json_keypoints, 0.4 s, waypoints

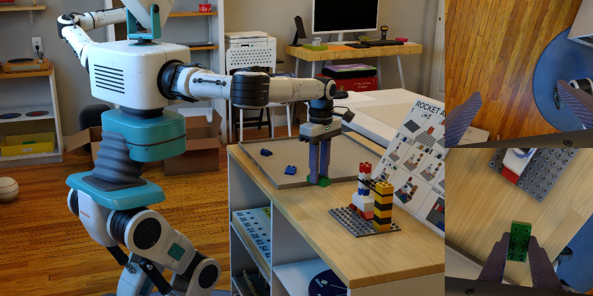R 285 -519 77, 1 1 -100, -100 2 -1, 31. L 383 503 239, 0 0 -100, 0 -100 0, 128. Base. Camera -853 -1387 640, 63 71 -32, 74 -67 -3
{"right": {"points": [284.0, -520.0, 197.0, 310.0, -519.9, 77.2, 259.4, -518.6, 76.9]}, "left": {"points": [382.6, 503.6, 358.8, 382.9, 429.4, 238.9, 382.5, 577.4, 238.7]}, "base": [0.0, 0.0, 0.000]}

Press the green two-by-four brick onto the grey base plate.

{"right": {"points": [220.6, -651.7, 182.8, 230.2, -655.1, 62.8, 211.6, -647.7, 62.8]}, "left": {"points": [382.6, 503.3, 358.3, 382.9, 429.3, 238.3, 382.5, 577.3, 238.2]}}
